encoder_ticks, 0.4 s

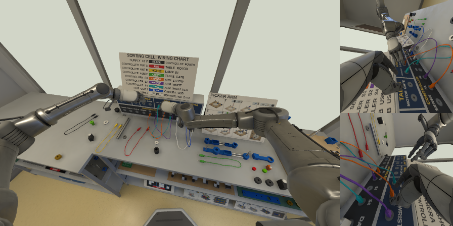R joints 62 40 -87 94 -14 -30 41, 732 1 974, 78 -1 -63, 18 96 20, 20, tips 14 24 135, 16 74 135, 7 47 80, -11 44 71. L joints 52 57 -48 98 108 -38 -85, 727 164 1040, 61 -32 -72, 25 95 -21, 17, tips 15 -28 134, 16 -74 136, 7 -47 80, -11 -43 71. Torso joints 797. Base. Camera 140 -2 1499, 72 -3 -70, -3 -100 0
2754,2503,1063,3115,1889,1709,2516,20,14,24,135,16,74,135,7,47,80,-11,44,71,2634,2701,1503,3165,3280,1613,1078,17,15,-28,134,16,-74,136,7,-47,80,-11,-43,71,797,0,0,2048

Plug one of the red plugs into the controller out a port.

2806,2542,1047,3269,1971,1576,2513,17,15,27,134,16,74,136,7,47,80,-11,44,71,2630,2702,1506,3165,3282,1609,1065,16,15,-27,134,16,-73,136,7,-47,80,-11,-43,71,797,0,0,2048
